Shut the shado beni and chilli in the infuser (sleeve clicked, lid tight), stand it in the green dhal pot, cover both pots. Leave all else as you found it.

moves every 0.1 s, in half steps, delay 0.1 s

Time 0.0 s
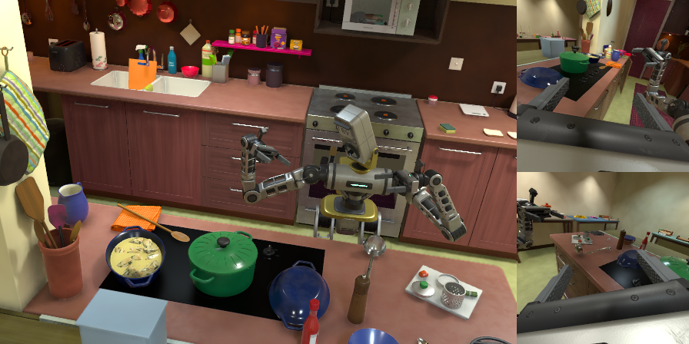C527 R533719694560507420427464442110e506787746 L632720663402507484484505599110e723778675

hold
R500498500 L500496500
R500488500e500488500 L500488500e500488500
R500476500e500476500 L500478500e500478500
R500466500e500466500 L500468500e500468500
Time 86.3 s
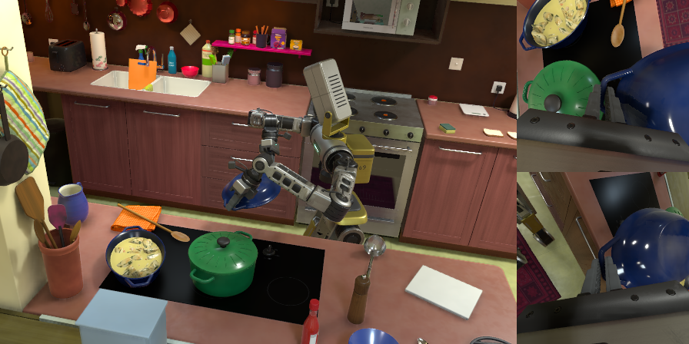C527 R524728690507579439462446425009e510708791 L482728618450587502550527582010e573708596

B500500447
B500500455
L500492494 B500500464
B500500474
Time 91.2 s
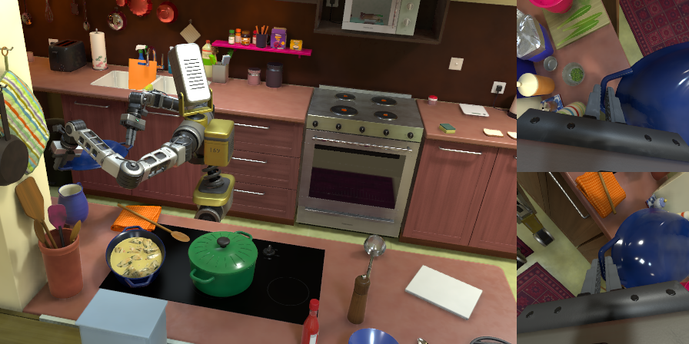C527 R367728735495579439448446434009e376708838 L312728673452587512566527570010e394708634

L504494498 B500500566
B500500571
B500500575
R502496500 B500500578
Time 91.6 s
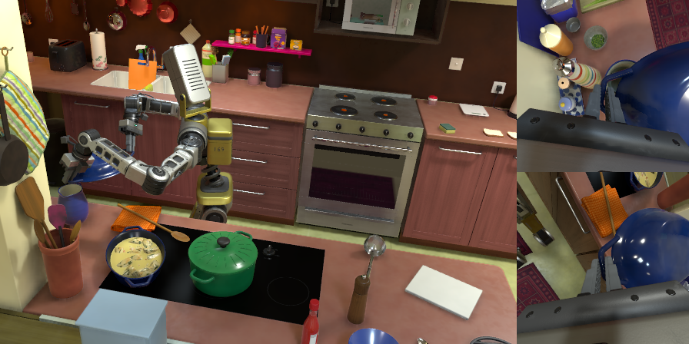C527 R373728718508579440463446424009e361708821 L331728646450587502550527582010e418708625

B500500580
B500500581
B500500579
L502494502 B500500577
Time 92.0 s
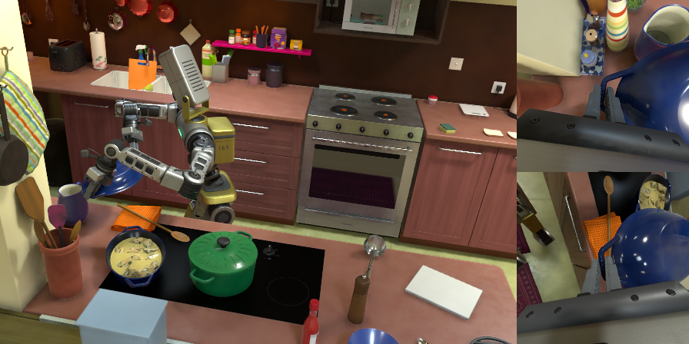C527 R384728700522579443482446418009e347708798 L360728620451587490529527592010e450708621

B500500573
B500500569
R500496504 B500500563
B500500557
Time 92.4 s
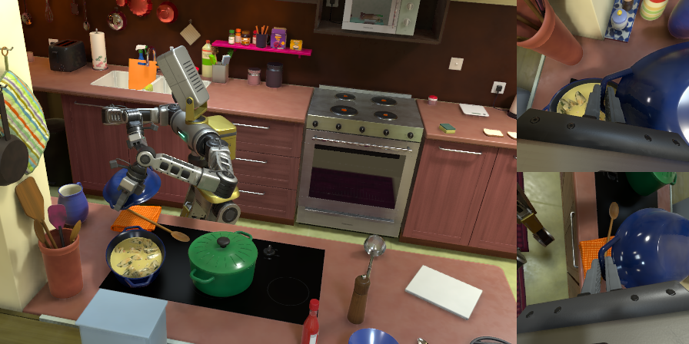C527 R397728687534579449501446416009e339708773 L391728604454587479508527596010e479708624

B500500549
L500496502 B500500540
B500500531
R498496504 B500500522
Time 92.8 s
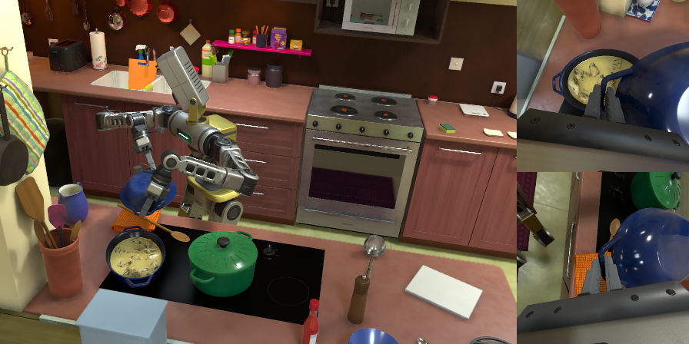C527 R406728680541579455513446417009e337708756 L413728597458587473495527596010e498708630

L498494502 B500500512
L498494502
hold
R498496502
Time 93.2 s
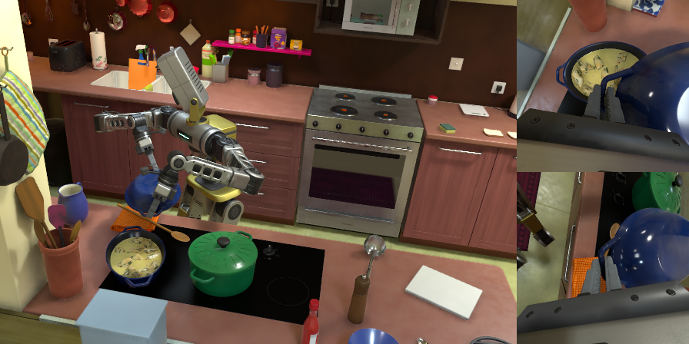C527 R408728679542579456515446417009e337708752 L417728596459587472492527596010e503708632

hold
hold
hold
R494502482500498500500 L502500482500498500500
R488510460500496500500 L502506460500496500500
